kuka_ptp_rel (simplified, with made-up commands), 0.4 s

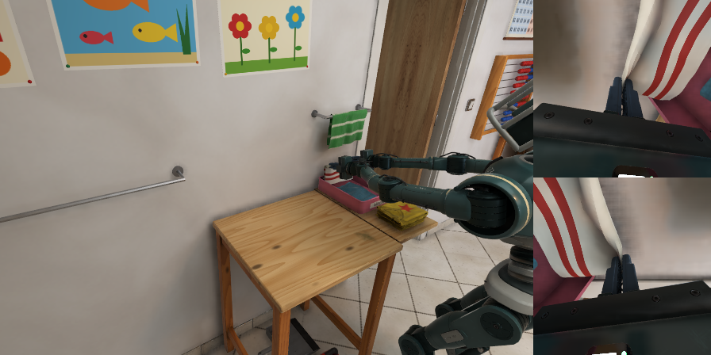R joints 74 8 -82 42 -1 -35 -7, 807 -109 152, 97 -2 -25, 25 1 97, 4. L joints 74 0 -84 35 -3 -34 -4, 803 54 150, 97 -1 -24, -24 0 -97, 4. Torso joints 412. Base. Camera -218 1126 762, 76 -49 -43, -54 -84 1

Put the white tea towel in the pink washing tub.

R: PTP_REL {A1 -0.83, A2 -0.30, A3 -0.01, A4 -0.70, A5 0.95, A6 0.37, A7 -0.87}
R: GRIP(5.1)
L: PTP_REL {A1 -0.72, A2 -0.46, A3 0.30, A4 -1.03, A5 1.70, A6 0.65, A7 -1.42}
L: GRIP(0.0)
